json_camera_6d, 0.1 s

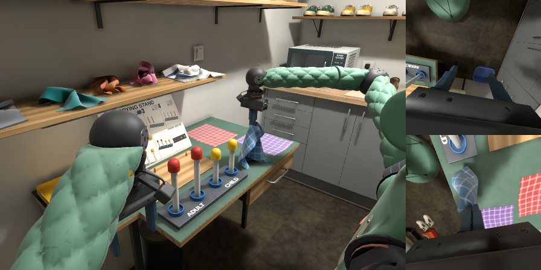R 226 -54 1184, 0 91 42, -74 -28 61, 2. L -131 193 496, 0 91 42, -68 31 -67, 71. Base. Camera 645, 0 -91 -42
{"right": {"position": [0.226, -0.054, 1.184], "rotation": [-0.673, 0.312, -0.671, -0.740, -0.278, 0.613], "gripper": 0.002}, "left": {"position": [-0.131, 0.193, 0.496], "rotation": [0.737, 0.284, -0.613, -0.676, 0.308, -0.670], "gripper": 0.071}, "base": [0.000, 0.000, 0.000]}

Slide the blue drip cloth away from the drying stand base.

{"right": {"position": [0.216, -0.046, 1.200], "rotation": [-0.673, 0.312, -0.671, -0.740, -0.281, 0.611], "gripper": 0.000}, "left": {"position": [-0.131, 0.193, 0.496], "rotation": [0.737, 0.284, -0.613, -0.676, 0.308, -0.669], "gripper": 0.071}, "base": [0.000, 0.000, 0.000]}
